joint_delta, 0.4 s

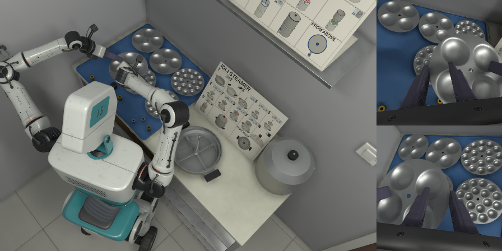R joints 147 2 -120 96 -72 56 109, 511 47 1088, 63 9 -77, -28 -90 -33, 39. L joints 132 54 -113 101 -67 59 34, 553 188 1087, 48 -41 -78, -25 -91 32, 39. Torso joints 290. Base. Camera -323 -433 2394, 45 12 -88, 36 -93 6

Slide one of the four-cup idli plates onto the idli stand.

R498500504499498490499499 L498500504503508493500499 B500500491
